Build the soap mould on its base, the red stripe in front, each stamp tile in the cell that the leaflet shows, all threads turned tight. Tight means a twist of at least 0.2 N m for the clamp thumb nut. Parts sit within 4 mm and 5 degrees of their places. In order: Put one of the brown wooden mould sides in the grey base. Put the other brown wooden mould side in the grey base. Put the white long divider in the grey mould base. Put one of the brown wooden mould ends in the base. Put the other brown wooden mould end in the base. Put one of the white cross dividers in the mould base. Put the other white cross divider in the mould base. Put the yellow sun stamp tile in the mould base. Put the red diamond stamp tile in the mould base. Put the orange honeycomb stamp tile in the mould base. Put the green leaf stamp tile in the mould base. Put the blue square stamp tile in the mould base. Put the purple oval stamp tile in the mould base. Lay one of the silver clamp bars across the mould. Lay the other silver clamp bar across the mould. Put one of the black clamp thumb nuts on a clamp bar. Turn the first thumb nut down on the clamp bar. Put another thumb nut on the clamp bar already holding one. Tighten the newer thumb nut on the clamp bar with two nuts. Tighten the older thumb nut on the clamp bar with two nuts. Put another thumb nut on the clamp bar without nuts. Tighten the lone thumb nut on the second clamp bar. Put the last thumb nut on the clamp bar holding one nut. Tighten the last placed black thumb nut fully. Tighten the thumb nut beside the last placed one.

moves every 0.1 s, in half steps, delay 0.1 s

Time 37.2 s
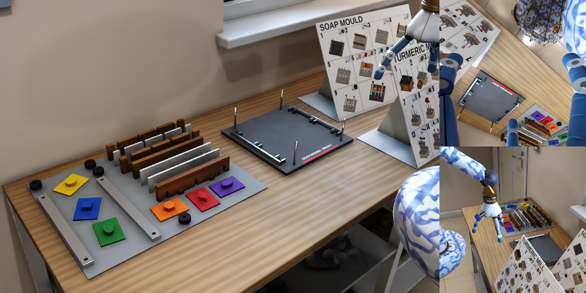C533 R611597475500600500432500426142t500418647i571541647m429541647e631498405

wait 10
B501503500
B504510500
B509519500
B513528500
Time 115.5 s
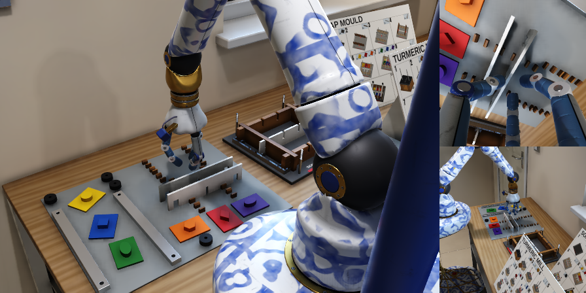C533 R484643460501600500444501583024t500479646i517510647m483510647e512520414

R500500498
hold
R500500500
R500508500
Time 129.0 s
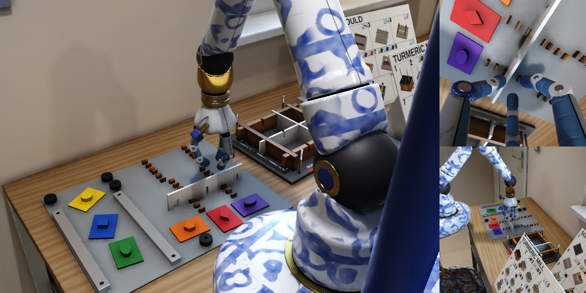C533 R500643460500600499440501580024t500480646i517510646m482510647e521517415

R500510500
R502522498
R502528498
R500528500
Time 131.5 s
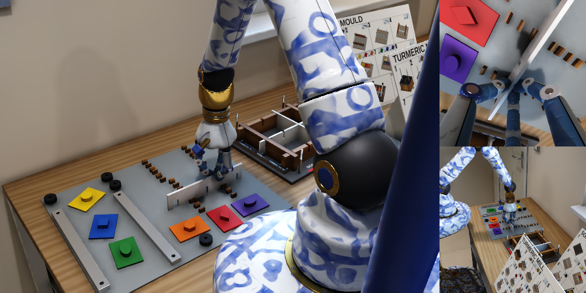C533 R500652460500600499441501580000t500489646i506504645m495504645e519521420

hold
hold
R500484500
R500466500
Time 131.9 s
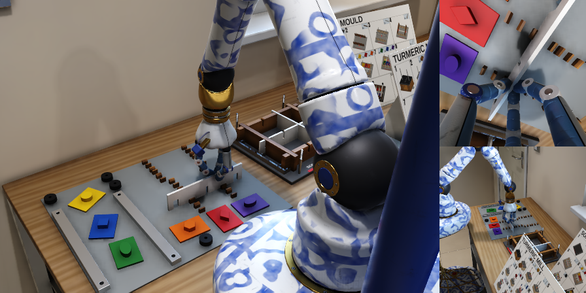C533 R500652460500600499441501580000t500490646i505505644m495504645e519521420

R500444500
R500428500
R504418504500504500500
R511418509500508500500
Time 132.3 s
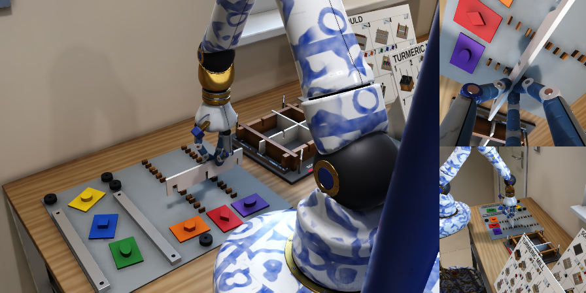C533 R500639460500600500441500581000t500490646i505505644m495504645e522516414

R524442520500520500500
R535470529500530498500
R542488534498536498500
R544496536500538500500
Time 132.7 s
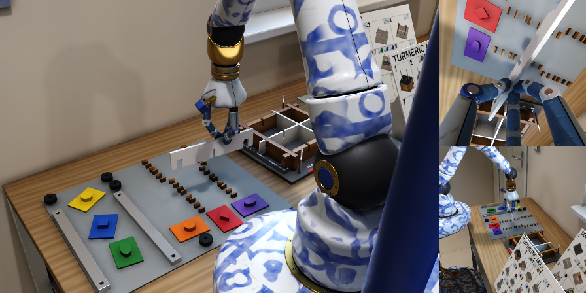C533 R506629465500600500455500589000t500490646i505505644m495504645e526511408

R546500536500538500500
R544500536500538500500
R544500536502538500500
R546500536502538498500
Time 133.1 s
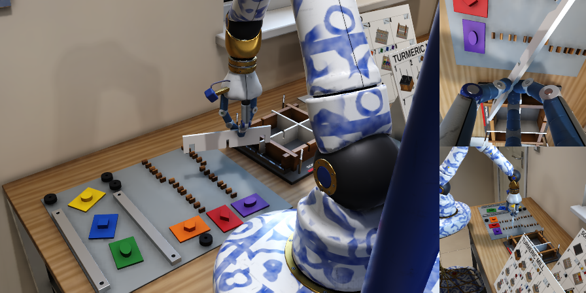C533 R515628472500600499481501598000t500490646i505505644m495504645e527512412

R544500536500538500500
R544500536500538500500
R546500536502538500500
R544498534502538500500
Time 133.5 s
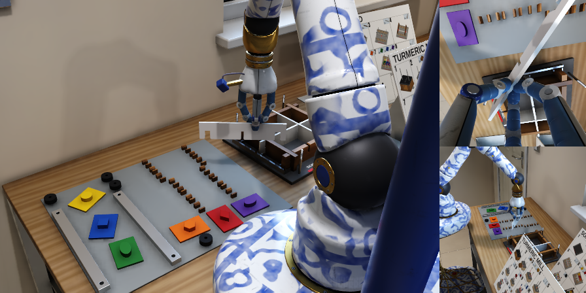C533 R525629479500600499509501600000t500490646i505505644m495504645e529515416

R544500534502538500500
R544500536502536500500
R544500536500538500500
R544498536500538500500
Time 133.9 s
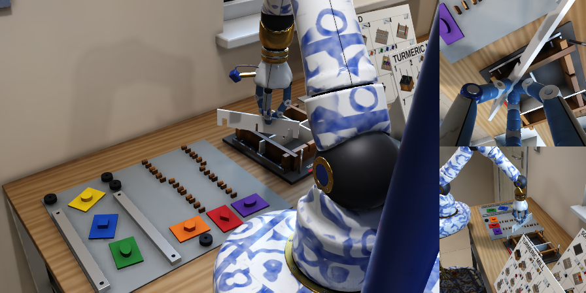C533 R534629487500600500536500593000t500490646i505505644m495504645e530518420

R544500534500538500500
R544500534502536500500
R546500536502538500500
R544502534502536500500
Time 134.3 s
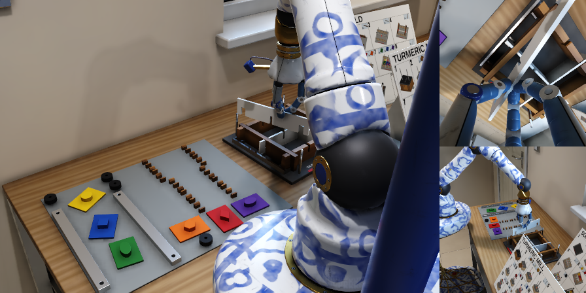C533 R543629494500600500560500580000t500490646i505505644m495504645e532522426

R537514528500532500500
R528528523500524500500
R518536514502514500500
R509534505502506500500
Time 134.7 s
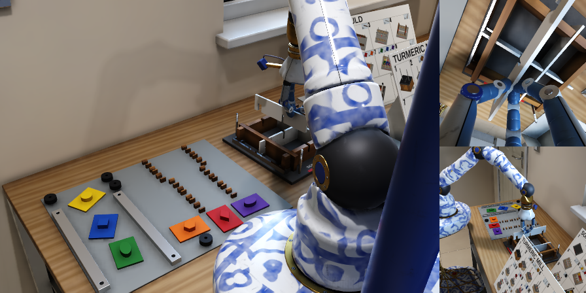C533 R550633500500600500576500565000t500490646i505505644m495504645e534528431

R500520500
hold
R500500500
hold
R500500500
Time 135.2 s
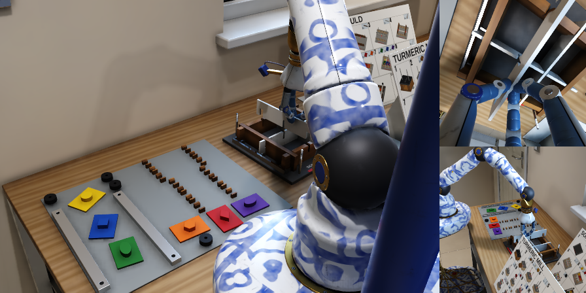C533 R551636500500600501576500564000t500490646i505505644m495504645e534530433

R500504498
R500508498502500502500
R502512498
R502512498500500502500
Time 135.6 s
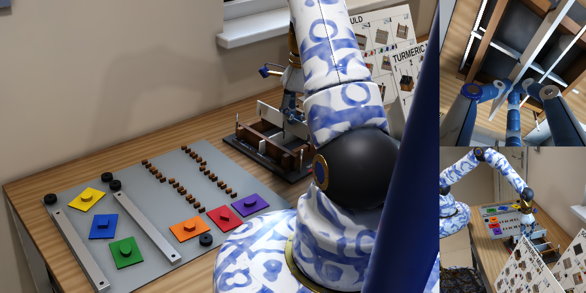C533 R551637500499600501576500564000t500490646i505505644m495504645e534530434

R500512500500500502500
R500510500
R500510500
R500510500
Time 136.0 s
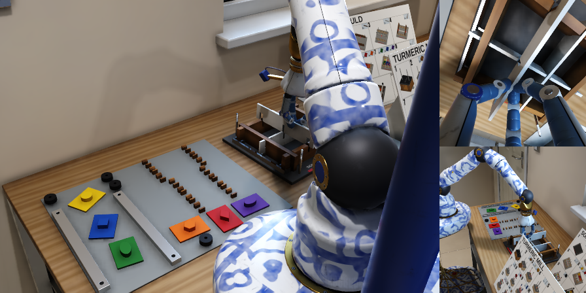C533 R551640500498600501576500564000t500490646i505505644m495504645e535531434

R500510500
R500512500
R500512500
R500512500
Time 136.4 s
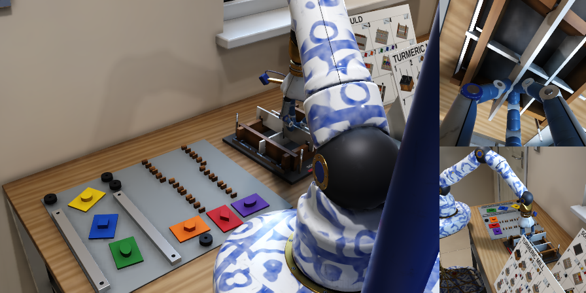C533 R551643500498600501576500564000t500490646i505505644m495504645e535532435

R500510500
R500510500
R500510500
R500512498
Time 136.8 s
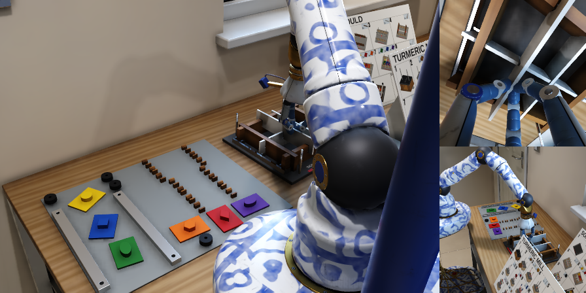C533 R551645500498600502577500564000t500490646i505505644m495504645e535533436

R500512498
R500512500
R500510500
R500510500
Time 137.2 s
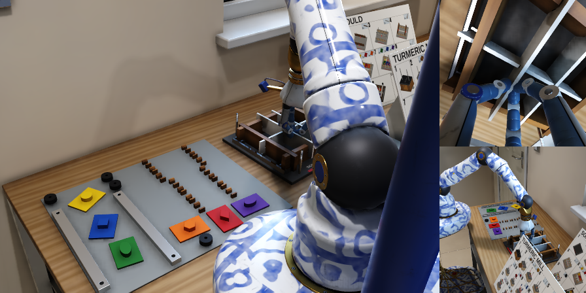C533 R551648500498600501577500564000t500490646i505505644m495504645e535535437

R500510500
R500512500
R500512500
R500510500
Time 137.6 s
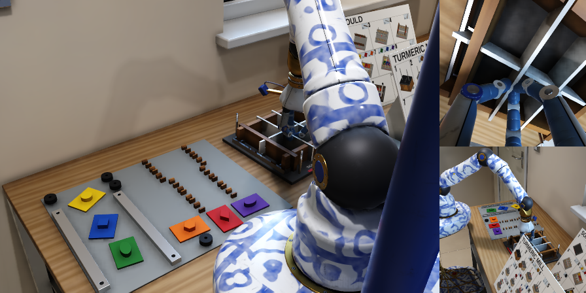C533 R551650500498600502577500564000t500490646i505505644m495504645e535536438

hold
R500500500
hold
hold
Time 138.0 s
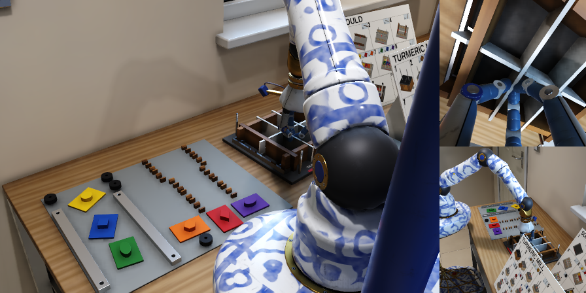C533 R551650500498600502576500564000t500490645i505505644m495504645e535536438

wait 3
Rt500526482i471482473m530481471
Rt500513493i485490489m516490488
Rt500499500i499500500m501500500
Ri501500500m499500500
Rt500499500i501501500m499501500
Rt500499499i501501499m499500499
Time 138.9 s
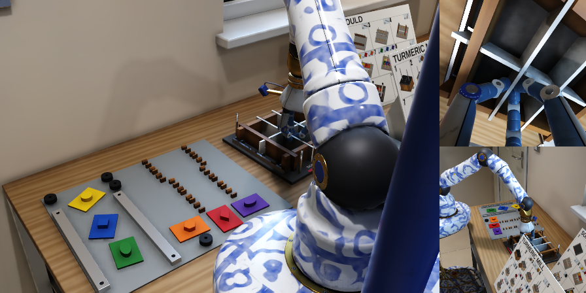C533 R551650500498600502577500564002t500488646i506505645m494505646e535536438

Rt500498499i502501499m498501499
Rt500497499
Rt500498500m498501500
R500490500t500500501
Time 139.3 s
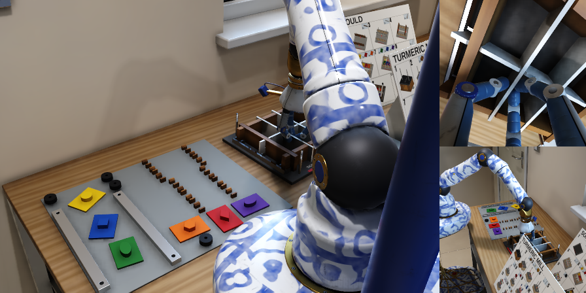C533 R551650500498600502577500564008t500485645i508507644m492507645e535536438

R500474500t500501500i502501500
R494452497500496500500t500494501i509504502m491504501
R485432493500492500500t500492501i510505502m489505501
R460436484500482500500t500493501i509504502
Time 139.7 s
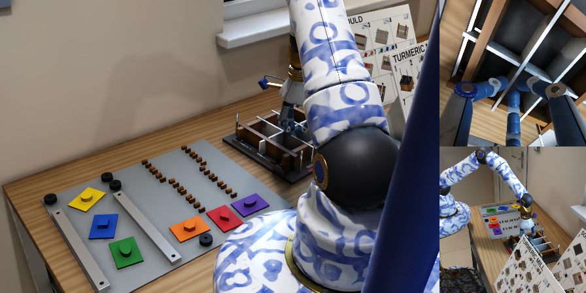C533 R550645500498600502576500565012t500484646i511508645m489508646e535533436

R427458471500468498500t500496500
R402482460498456498500m497501500
R393494456498452498500i502500500
R395498454500450500500m499500500
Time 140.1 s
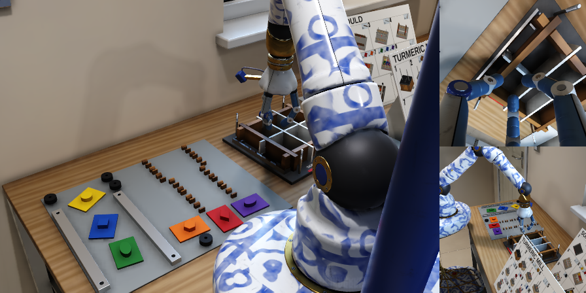C533 R534636493499600501557500582031t500476646i520512647m480512646e530525428

R393500454500450500500
R393500456500450500500
R393500456498452498500
R393498454498452500500
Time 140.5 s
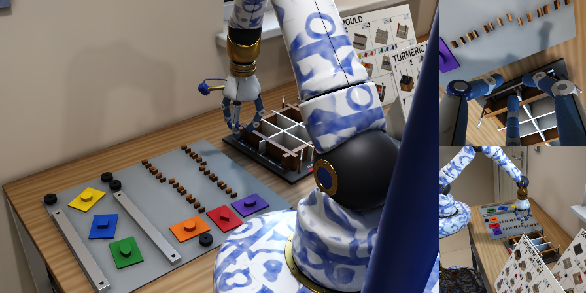C533 R512636484499600501524499597032t500476646i521512646m479512646e522522422

R393498454500450500500
R393500456500450500500
R391500457500452500500
R393500456498452500500
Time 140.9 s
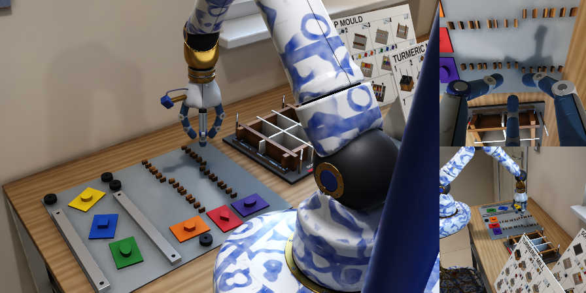C533 R489636475500600501488499599032t500476646i521512646m479512646e515521417

R393500454498450500500
R393502454500450500500
R393504454500452500500
R393508456500452500500
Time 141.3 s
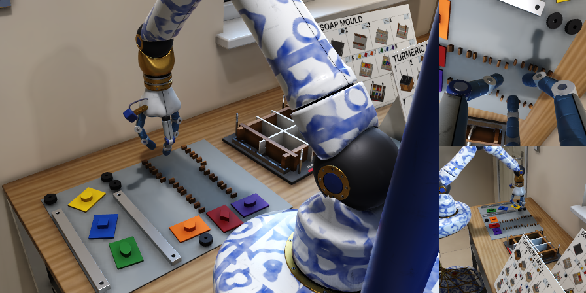C533 R469636466500600500457500590032t500476646i521512646m479512646e506523414

R395516456500452500500
R397524456500452502500
R399532458498452502500
R406538461500456502500
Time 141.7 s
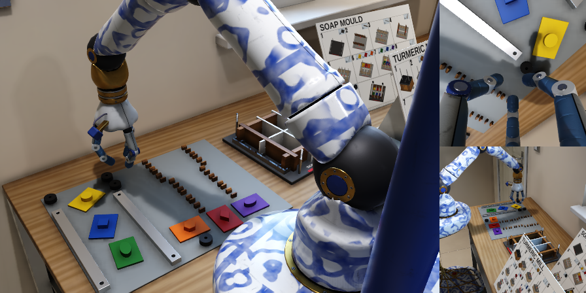C533 R444640456500600500426500567032t500476646i521512646m479512646e497530412

R416540466500462500500
R433534472500470502500
R454526480500478502500
R475516488500488502500
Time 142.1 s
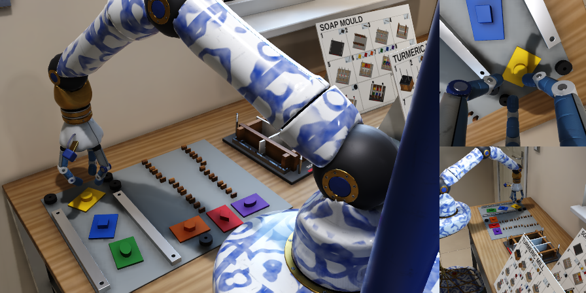C533 R428648449501600499411501545032t500476646i521512646m479512646e487542412

R489506495
hold
hold
R500500500
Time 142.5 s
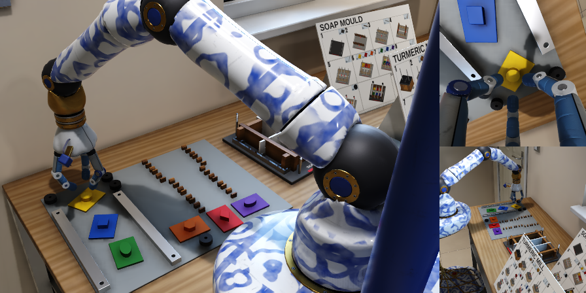C533 R426649448500600500409500542032t500476646i521512646m479512646e485545412

hold
R500506500
R500516500
R500524502
R500528502
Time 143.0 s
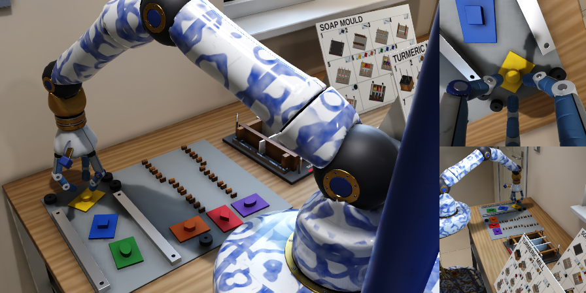C533 R426651448500600500409500542032t500476646i521512646m479512646e484545412

R502528500
R500526500
R500520500
R500512500
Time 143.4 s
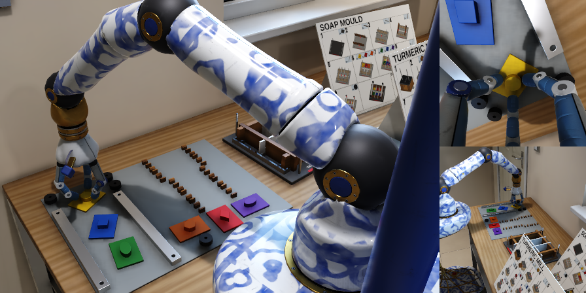C533 R426656448500600499409500542032t500476646i521512646m479512646e483549413

hold
hold
Rt500503500i497499500m502498500
Rt500504500i496498500m504498500
Rt500504500i496498500m504498500
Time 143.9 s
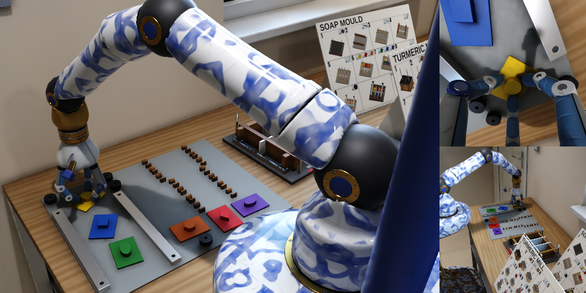C533 R426658448500600500409500542032t500476646i521512646m479512646e483550413

Rt500504500i496498500m504498500
Rt500504500i496497500m504498500
Rt500501499i498499499m502499499
Rt500504498i494496497m506496497
Rt500507496i490494494m510494494
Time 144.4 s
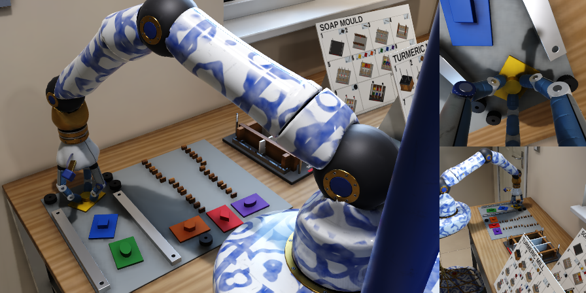C533 R426658448500600500409500542023t500480647i517510647m483510647e483550413

Rt500508496i489494494
hold
Ri490495495
hold
hold
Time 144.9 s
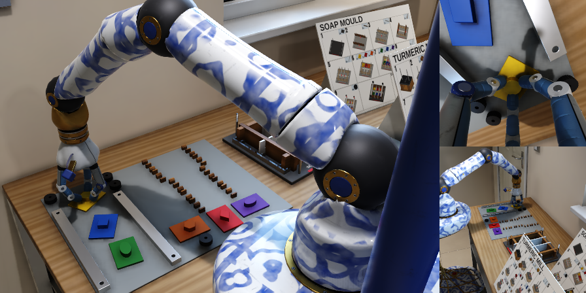C533 R426658448500600500409500542021t500481646i516509646m484509646e483550413

R500484500
R500466500
R502442500
R504428502500502500500
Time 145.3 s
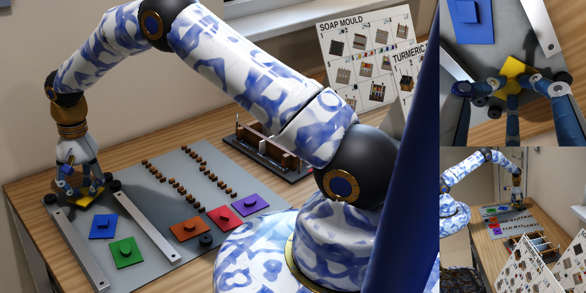C533 R426653448500600500409500542021t500481646i516509646m484509646e484548413

R517418508500508500500
R530422517500516500500
R551444527500526498500
R564468536500534498500
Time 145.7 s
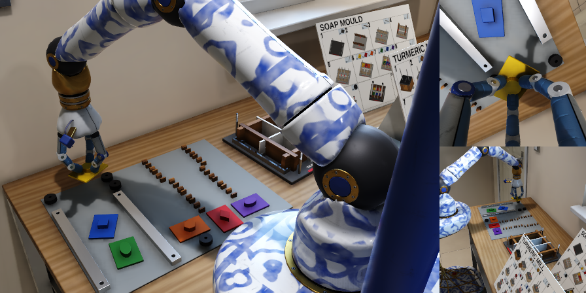C533 R430637451499600500413499550021t500481646i516509646m484509646e489537411

R570486541500538498500
R572494541500540500500
R572500541500540500500
R572500541500538500500
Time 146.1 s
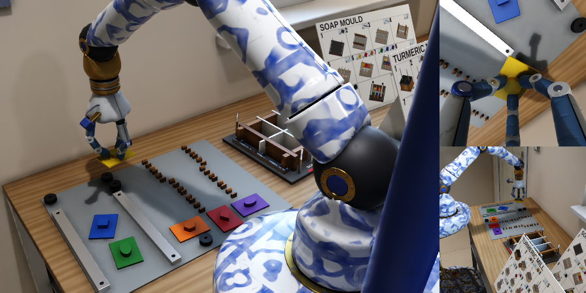C533 R445635459500600500430500572021t500481646i516509646m484509646e496531412

R572500541500538498500
R570498541500538500500
R572500541500538500500
R572500539500538498500
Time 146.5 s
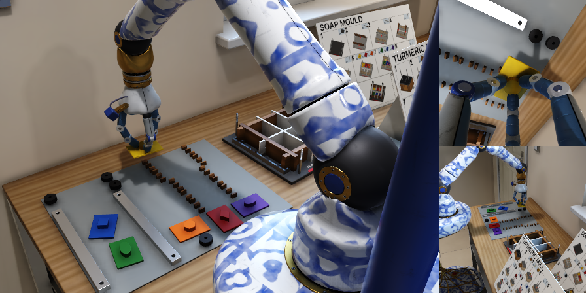C533 R460635468499600500453499588021t500481646i516509646m484509646e502527414

R572500541500538498500
R572500541500538500500
R572498539500538500500
R572498539500540500500
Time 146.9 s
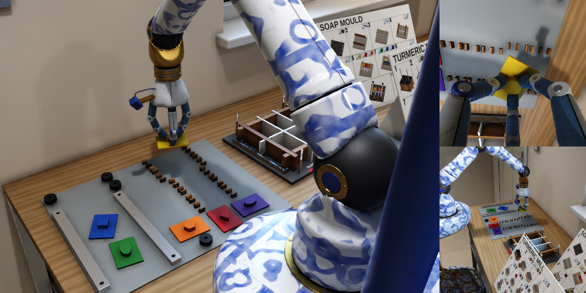C533 R476635476500600500479500598021t500481646i516509646m484509646e507526417

R570500539500540500500
R570500541500538500500i491494495
R570500541500538498500
R572500541500538498500
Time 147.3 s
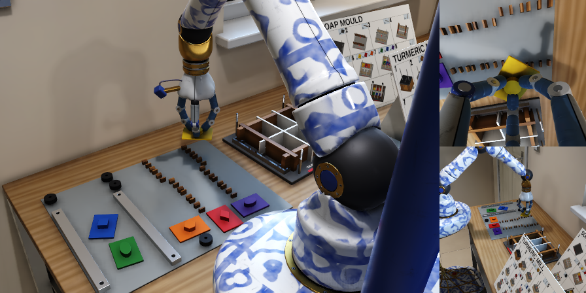C533 R490635485500600500507500600021t500481646i516509646m484509646e512526421

R572500541500538500500
R572498541502538500500
R572498539502538500500
R570500539502538500500
